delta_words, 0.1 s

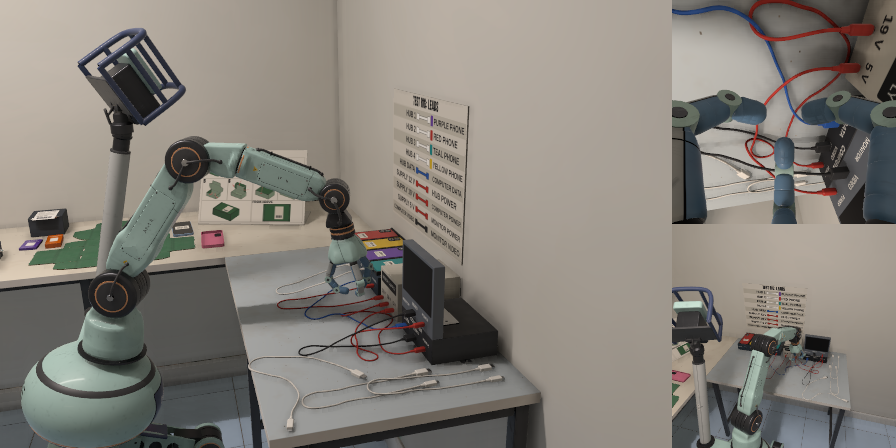R 35 618 1400, 19 98 -3, 96 -19 -23, 32, tips 0 -24 133, 21 12 133, -21 12 133. Base. Camera 710, -1 30 95, 100 2 0

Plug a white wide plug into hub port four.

R left 4 down 8 near 61 tipnear 1 cw 9 tipright 1 close 1t500500500i500500500m499500501 B500500500
